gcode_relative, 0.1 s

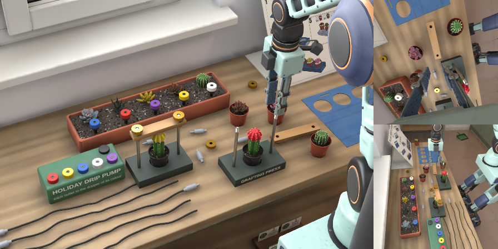R 468 -81 137, 1 1 -100, -100 9 -1, 36. Base. Camera -477 704 1183, 64 -36 -68, -47 -88 2

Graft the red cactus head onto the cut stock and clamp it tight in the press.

G91 G1 X-3.4 Y-16.8 Z-13.5 A-0.1 B-0.1 C-0.4 S36.2
